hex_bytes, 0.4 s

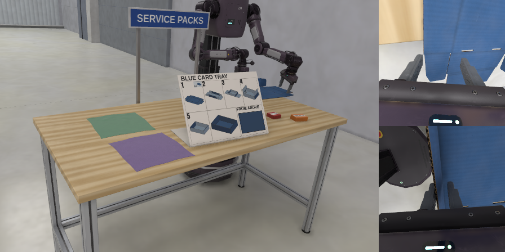R 403 491 2118, 4 100 -8, 49 -9 -87, 20. L 682 477 1998, -7 94 33, -49 -32 81, 70. Base. Camera 533, 2 37 93, 100 -7 0

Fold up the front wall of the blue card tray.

8058027C280080080096D8008008008008008005D5800800800
